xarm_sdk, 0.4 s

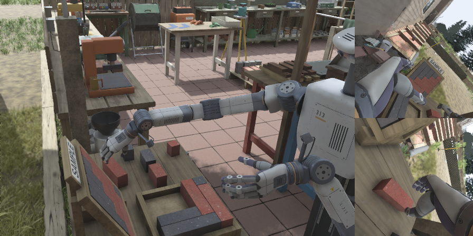R 689 -589 116, 5 -42 -91, 99 11 0, 62, tips 15 8 124, 21 86 125, 4 85 125, -12 86 121, -27 88 110. L 563 -4 377, 43 -89 -16, -90 -44 4, 96, tips 15 12 123, 21 -106 124, 4 -106 125, -13 -107 122, -28 -104 102. Base. Camera 1086 492 887, -49 -74 -45, -84 54 4
right.set_servo_cartesian([689.0, -588.7, 115.6, 179.7, 25.1, 96.0])
right.set_gripper_position(552)
right.move_thumb(14.6, 8.1, 124.3)
right.move_index(20.8, 85.7, 125.3)
right.move_middle(3.8, 85.1, 125.1)
right.move_ring(-12.3, 85.7, 121.3)
right.move_little(-27.5, 87.9, 109.5)
left.set_servo_cartesian([562.5, -3.8, 377.1, 167.8, -80.4, -51.9])
left.set_gripper_position(850)
left.move_thumb(15.0, 12.0, 123.1)
left.move_index(21.1, -105.6, 124.2)
left.move_middle(4.0, -106.2, 125.3)
left.move_ring(-12.6, -106.9, 121.5)
left.move_little(-28.1, -104.4, 102.2)
base.move(0.0, 0.0, 0.0)

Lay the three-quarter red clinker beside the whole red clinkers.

right.set_servo_cartesian([691.1, -591.9, 106.7, 179.6, 25.6, 94.2])
right.set_gripper_position(553)
right.move_thumb(14.6, 7.8, 124.3)
right.move_index(20.7, 86.0, 125.3)
right.move_middle(3.8, 85.3, 125.1)
right.move_ring(-12.3, 85.9, 121.3)
right.move_little(-27.5, 87.8, 109.5)
left.set_servo_cartesian([561.7, -3.9, 377.3, 168.0, -80.4, -52.2])
